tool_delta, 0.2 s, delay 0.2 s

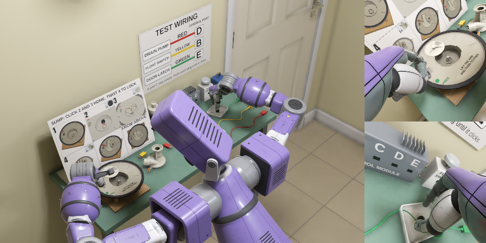R 136 1284 1692, 1 100 4, -35 -3 94, 16, tips 15 25 125, 15 68 125, 7 44 74, -10 40 66. L -304 1223 1108, 19 98 -1, 31 -7 -95, 0, tips 32 -78 94, 29 -110 121, 5 -40 64, -10 -37 58. Base. Camera 1337, -1 63 77, 100 1 0

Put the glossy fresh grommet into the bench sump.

R492512500504503515501t500500500i500499500m500500500r500500500 Lt500500500i500500500m500500500r500500501
